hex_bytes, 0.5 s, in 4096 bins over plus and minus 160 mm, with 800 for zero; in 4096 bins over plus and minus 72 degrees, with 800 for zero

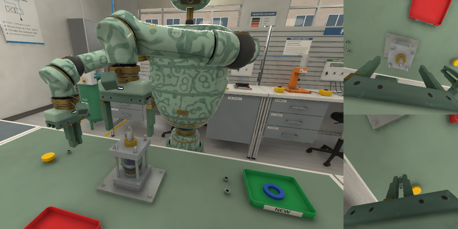R -306 275 441, -1 100 0, -36 0 -93, 12. L -104 179 356, 0 100 0, -97 0 25, 104. Base. Camera 351, 1 37 93, 100 -2 0

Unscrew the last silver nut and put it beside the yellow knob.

6B68298CE8047FE8C8FFD8007FD80C8008008000D0800800800
